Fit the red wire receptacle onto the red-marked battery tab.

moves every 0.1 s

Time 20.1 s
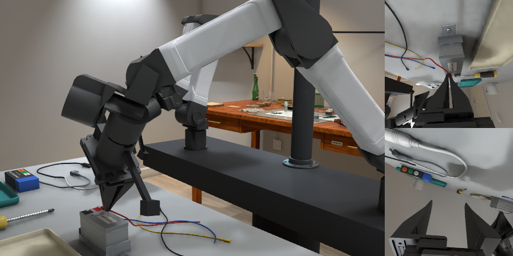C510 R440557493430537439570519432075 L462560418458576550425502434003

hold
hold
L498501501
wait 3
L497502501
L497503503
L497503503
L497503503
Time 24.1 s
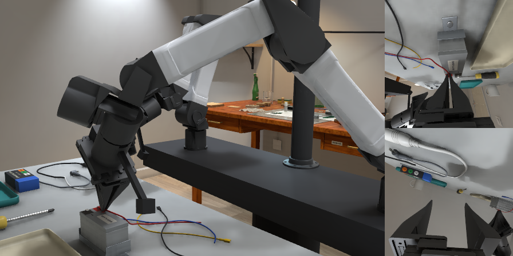C510 R440557493430537439570519432075 L459561421459576550425503434003

L454461575514521529500
L449451589517526533500
L445442602521530537500
L443434613524534541500
L442432615523534543500
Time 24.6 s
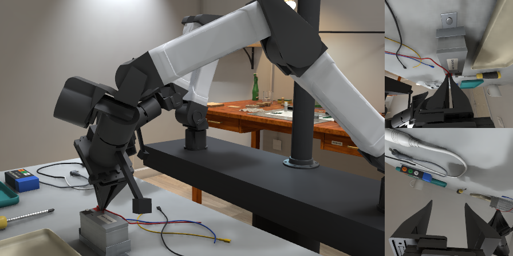C510 R440557493430537439570519432075 L458561423460575552424504436003

L442432614520533543500
L446440601517529539500
L450451585516524534500
L455460570515520529500
L461469555511516524500
L469478541508511518500
L478486527505507513500
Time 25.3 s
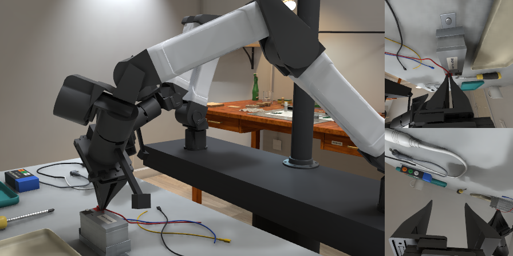C510 R440557493430537439570519432075 L458561422461579548424502435003

L488493513502504508500
L498500500499500502500
L509508488496497496500
L518513478494495492500
L520513479493495491500
L518513482494496492500
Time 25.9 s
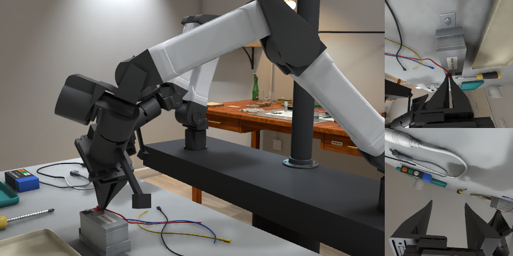C510 R440557493430537439570519432075 L459561420461580546425501434003

L508507492497498496500
L499501502500500500500
L497500503500500501500
hold
L498501499499500501500
hold
hold
L498501500499500501513
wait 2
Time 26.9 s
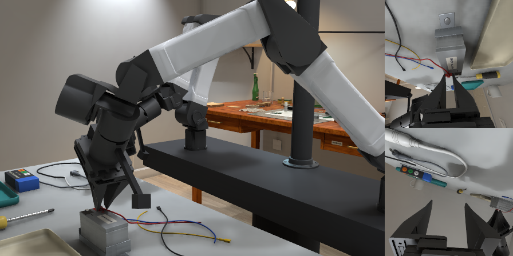C510 R440557493430537439570519432075 L458561421460579547424501435016

hold
L500497499
L503490498
L508481499500499500540
L514472499500496501540
L520468498500491502540
